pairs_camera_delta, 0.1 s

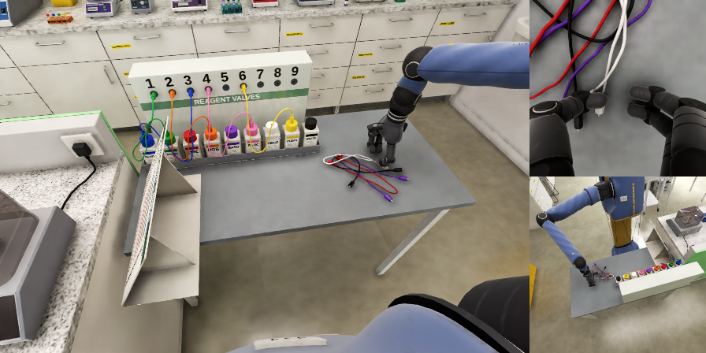R 431 -77 963, 1 65 76, -5 -76 65, 30, tips 0 -27 158, 15 25 160, -15 25 160. Base. Camera 1505, 0 -64 -77

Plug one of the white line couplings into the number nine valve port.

position x=+5 y=-4 z=-1 rotation rx=+0.2 ry=+0.0 rz=-0.1 grip=+1 thumb thumb_x=+0 thumb_y=-1 thumb_z=+1 index index_x=+0 index_y=+0 index_z=+0 middle middle_x=+0 middle_y=+0 middle_z=+0 | base forward=+0 left=+0 turn_left=+0.0
